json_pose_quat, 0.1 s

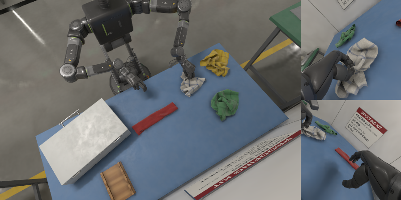R 519 -22 952, 40 15 -91, 85 32 42, 70, tips 15 5 124, 24 89 125, 6 90 125, -10 40 66, -22 39 60. L 577 339 882, 13 5 -99, -91 -38 -14, 0, tips 16 -44 121, 23 -58 125, 7 -58 124, -10 -43 56, -22 -42 51. Base. Camera 1054 -152 2019, -36 12 -92, 46 88 -6
{"right": {"position": [0.519, -0.022, 0.952], "rotation": [0.124, 0.558, 0.801, 0.177], "gripper": 0.070, "thumb": [0.015, 0.005, 0.124], "index": [0.024, 0.089, 0.125], "middle": [0.006, 0.090, 0.125], "ring": [-0.010, 0.040, 0.066], "little": [-0.022, 0.039, 0.060]}, "left": {"position": [0.577, 0.339, 0.882], "rotation": [0.058, -0.830, 0.553, -0.039], "gripper": 0.000, "thumb": [0.016, -0.044, 0.121], "index": [0.023, -0.058, 0.125], "middle": [0.007, -0.058, 0.124], "ring": [-0.010, -0.043, 0.056], "little": [-0.022, -0.042, 0.051]}, "base": [0.000, 0.000, 0.000]}

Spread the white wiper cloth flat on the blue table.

{"right": {"thumb": [0.015, 0.004, 0.124], "little": [-0.021, 0.039, 0.060]}, "left": {"position": [0.577, 0.338, 0.896], "thumb": [0.018, -0.063, 0.112], "index": [0.022, -0.046, 0.121], "middle": [0.006, -0.047, 0.119], "ring": [-0.011, -0.042, 0.056]}}
